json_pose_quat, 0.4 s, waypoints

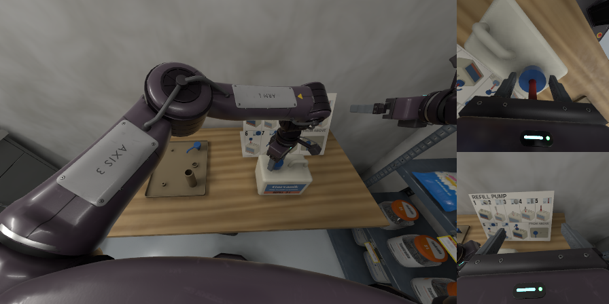R 545 -380 1242, 80 17 -57, 21 -98 0, 110. L 486 -148 1024, 0 0 -100, -74 67 0, 64. Base. Camera 131 2 1512, 62 6 -78, 9 -100 0
{"right": {"position": [0.545, -0.380, 1.242], "rotation": [0.049, -0.882, -0.091, -0.460], "gripper": 0.110}, "left": {"position": [0.486, -0.148, 1.024], "rotation": [0.000, -0.407, 0.913, 0.002], "gripper": 0.064}, "base": [0.000, 0.000, 0.000]}

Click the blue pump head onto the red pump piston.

{"left": {"position": [0.487, -0.149, 1.036], "rotation": [0.001, -0.405, 0.914, 0.002]}}
